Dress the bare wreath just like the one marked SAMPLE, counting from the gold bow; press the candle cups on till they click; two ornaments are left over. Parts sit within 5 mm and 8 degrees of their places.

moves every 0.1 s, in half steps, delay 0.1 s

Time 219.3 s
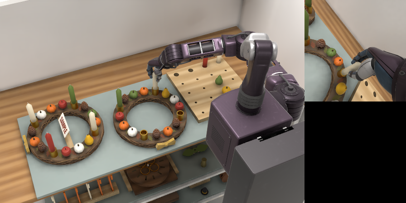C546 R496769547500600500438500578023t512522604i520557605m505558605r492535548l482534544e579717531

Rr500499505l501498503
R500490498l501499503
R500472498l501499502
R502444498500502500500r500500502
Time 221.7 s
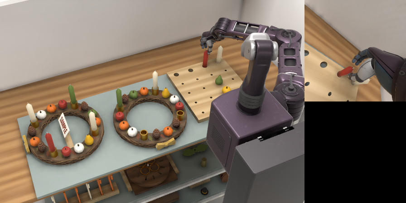C546 R553772593500600500468500595032t512517604i520561605m505562605r492533555l482532550e613716530

R498530496
R500516498500500500500
R500506498
hold
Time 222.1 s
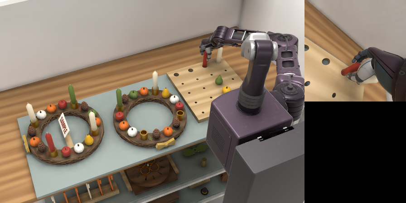C546 R553779593500600500469500595032t513517604i520561605m505562605r492533555l482532550e612719530

hold
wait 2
Rt500505500i500496500m500495500
R500496496
Ri500496500m500495500
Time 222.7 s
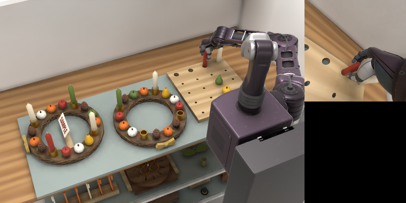C546 R553779593500600500468500595028t513519604i520559605m505560605r492533555l482532550e612719530

Rt500504500i500496500m500495500
Rt500504500i500496500m500495500
Ri500496500
Rt500501500i500499500m500499500
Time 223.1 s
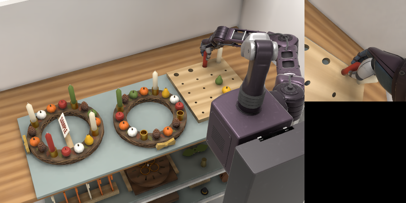C546 R553779593500600500468500595018t513524604i520555605m505554605r492533555l482532550e612719530

Rt500506498i499498499m500497498r500501499l500501499
R498486498t501511497i499496499m500495498r500500497l501500498
R498474498t501512496i499495498
R500458496t501512497i499494499m500494498r500500498l501500498
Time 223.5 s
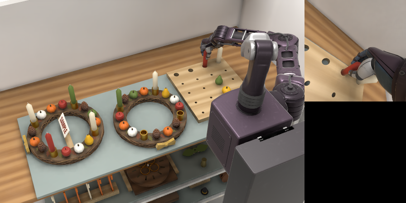C546 R553777593500600500468500595015t513526604i520554605m505553605r492534554l482533549e613719530

R500448494t500511497r500500498l500500498
R495432486m500493497r500500498l500500498
R488422473i499494498r500500498l500500498
R477430445500502500500
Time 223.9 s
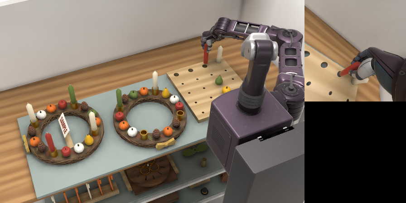C546 R553766592500600500468499595014t513526604i520553605m505553605r492533551l482533546e614714530

R465446420500504500500m500494498r500500498l500501498
R458468400
R456486394500502500500
R454498390498504500500r500501499l500501499e488478503
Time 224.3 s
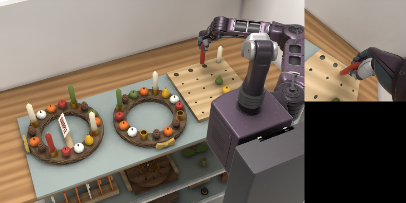C546 R546757576500600501470499595014t513526604i519553605m505553605r492533549l482534544e617709529

R454500390e472458506
R454500392498504498500e460442506
R454500392r499501499l500501499e448436505
R454500390498504500500e434432502
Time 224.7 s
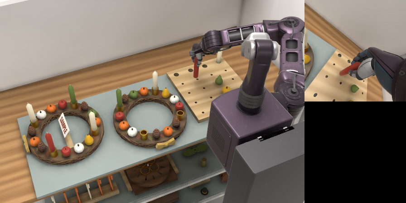C546 R538757554500600501473499596014t513526604i519553605m505553605r492534548l482535544e613701530

R456500390e422430496
R456500390e405426487
R456500392500502498500r500501499e395426480
R456500394500504498500e386426466
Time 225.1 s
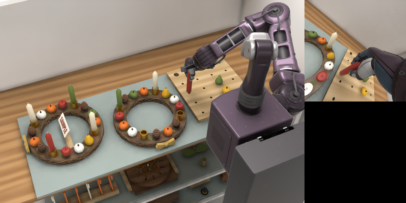C546 R529757532499600501474499597014t513526604i519553605m505553605r491535548l482535543e597687529

R458502402e387432456
R467506422e407450457
R479510443498502500500e430468464
R488516469e457490480
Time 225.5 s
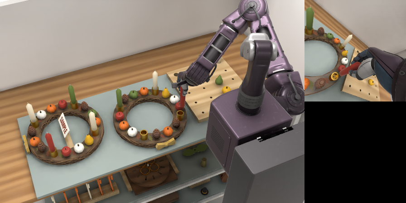C546 R522758514500600501476499597014t513526604i519553605m505553605r491536547l482535543e575674521

R493516486
hold
R500504498
R500500498
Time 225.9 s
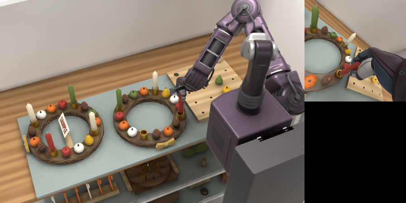C546 R521760511500600500477500597014t513526604i519553605m505553605r491536547l482535543e569673518

hold
hold
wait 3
R496506500
R494514500
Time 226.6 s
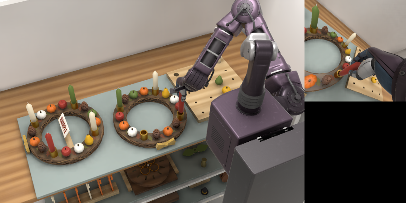C546 R521760511500600500477500597014t513526604i519553605m505553605r491536547l482535543e569673518

R496516500
R498512500
R500508500
R500506498
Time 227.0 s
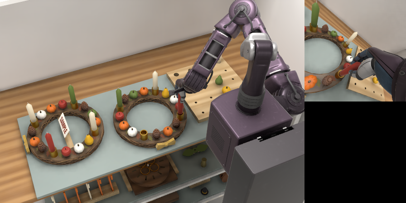C546 R521763512500600500477500597014t513526604i519553605m505553605r491536547l482535543e568676519

R500506498
R500506498
hold
hold
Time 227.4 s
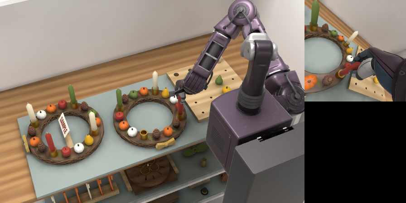C546 R521765512500600500477500597014t513526604i519553605m505553605r491536547l482535543e568677519

R498500498
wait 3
R500508498
R500518498
R500520498
R498516498
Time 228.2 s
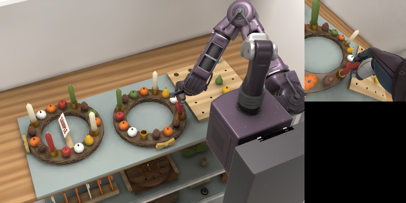C546 R521767512500600500477500597014t513526604i519553605m505553605r491536547l482535543e567679520

R498508498
hold
R500500498
hold
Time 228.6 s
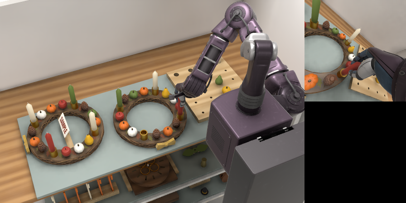C546 R521769512500600500477500597014t513526604i519553605m505553605r491536547l482535543e566680520

Ri500495499
hold
hold
R500502500
hold
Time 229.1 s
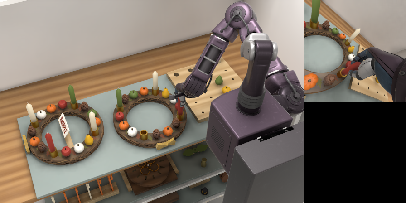C546 R521769512500600500477500597014t513526604i520553605m505553605r491536547l482535543e566680520

hold
R498502498
hold
hold
Rt500506499i500498500m500497499
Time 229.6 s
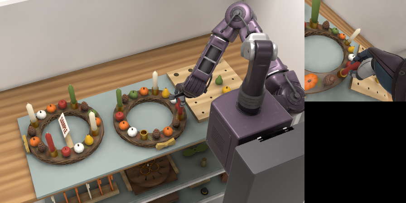C546 R521769512500600500477500597014t513526604i520553605m505553605r491536547l482535543e566680520

Rt501500500i500499500m500499500
Rt500498500i500502500m500502500
Rt500496500i500505500m500505500
Rt500493500i500509500m500509500r500500501l500500501
Rt500493500r500497503l500500503
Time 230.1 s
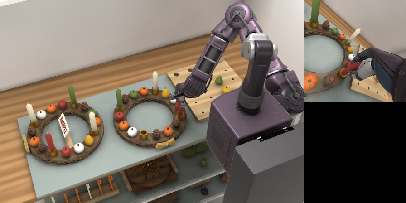C546 R521769512500600500477500597019t513523604i521555605m505555605r491536547l482535543e566681520

Rt500496500i499504500m500504500r500498505l500499503
Rr500499503l501498505
Rr500500502l500499503
Rr500501503
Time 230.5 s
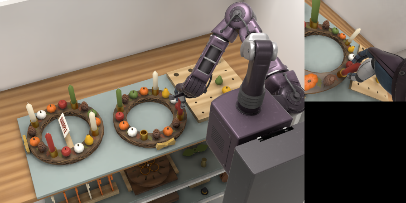C546 R521769512500600500477500597032t513517604i520562606m505562605r492534551l482534546e566681521

R500488498l500500501
R500468498r500501503
R500440500r500500502
R502414502l500500501
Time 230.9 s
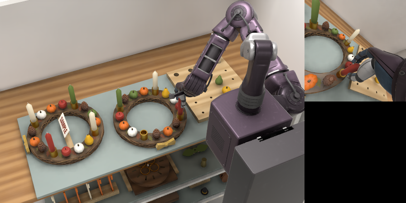C546 R521766512500600500477500597032t513517604i520562606m505562605r492534554l482534549e567679520

R513412521e561434480
R531432552
R547460581
R556484595l501499500
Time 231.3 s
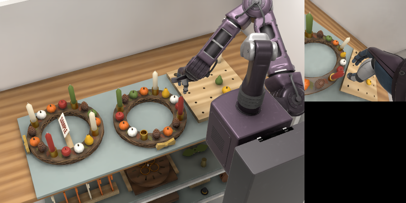C546 R523751517500600500477500597032t513517604i520562606m505562605r492534555l481534549e579667517

R558496601
R556500599e595538519
R556500597502500500500l500500501e595554521
R558500599e589560517
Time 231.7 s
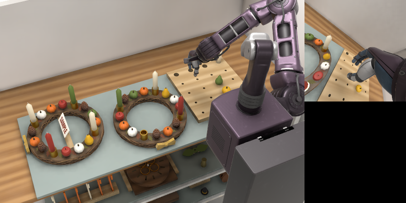C546 R535749538500600499477500597032t513517604i520562606m505562605r492534555l482533549e599671521

R558498599e579558510
R558500599e564552504
R556498597e554550501
R556498597e540540500
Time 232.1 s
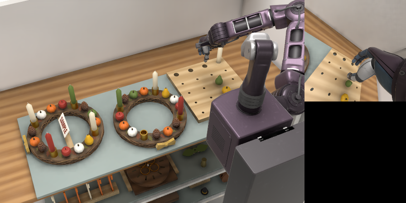C546 R546749559499600500477500597032t513517604i520562606m505562605r492534555l482533550e616682524

R558498597
R556498599
R556504597
R554512597
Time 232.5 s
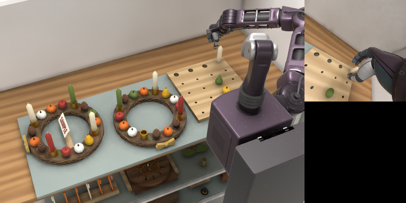C546 R557749577500600500477500597032t513517604i520562606m505562605r492534555l482533550e622689524

R549534587
R538562568
R523586545
R507600520
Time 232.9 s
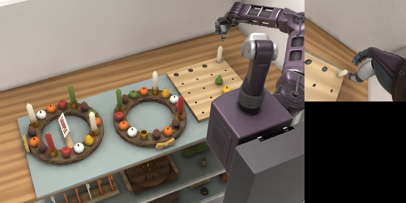C546 R568756598500600500477500597032t513517604i520562606m505562605r492534555l482533550e619696527

R498594502
R496576494
R496552494
R498534496
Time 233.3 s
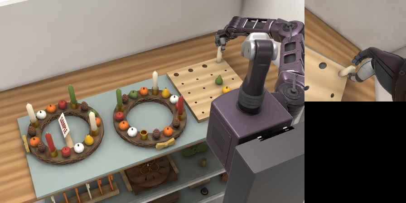C546 R570774601500600500477500597032t513517604i520562606m505562605r492534555l482533550e616706529

R498518498e490502503
Re494500502
hold
hold
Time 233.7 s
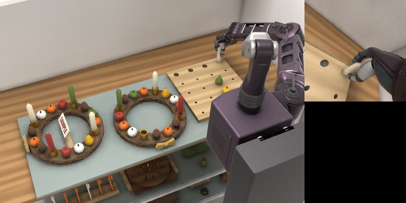C546 R569779601500600500477500597032t513517604i520562606m505562605r492534555l482533550e614708530

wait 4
R498498496
hold
hold
hold
R502498494t500505500i500494500m500495500
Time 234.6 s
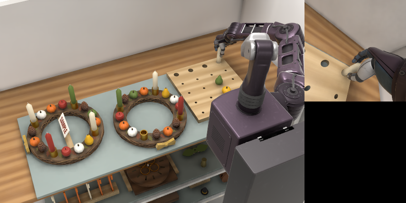C546 R569779601500600500477500597032t513517604i520562606m505562605r492534555l482533550e614708530

hold
R502498494i500494500m500495500
Rt500504500i500495500m500495500
Rt500504500m500495500
